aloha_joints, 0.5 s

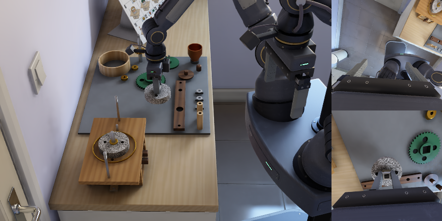R joints 36 27 13 108 -37 43 24, 397 -383 94, 0 0 -100, -38 -92 0, 24. L joints -23 -11 7 87 -17 112 24, 267 219 493, 0 0 -100, 0 -100 0, 110. Torso joints 583. Base. Camera 653 864 1070, -17 -74 -65, -97 25 -4
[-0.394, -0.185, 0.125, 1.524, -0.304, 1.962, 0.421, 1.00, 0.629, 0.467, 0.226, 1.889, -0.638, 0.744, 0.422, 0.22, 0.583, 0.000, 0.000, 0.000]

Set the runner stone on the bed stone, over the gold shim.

[-0.394, -0.184, 0.124, 1.524, -0.303, 1.960, 0.420, 1.00, 0.368, 0.430, 0.299, 1.841, -0.597, 0.946, 0.607, 0.00, 0.583, 0.000, 0.000, 0.000]
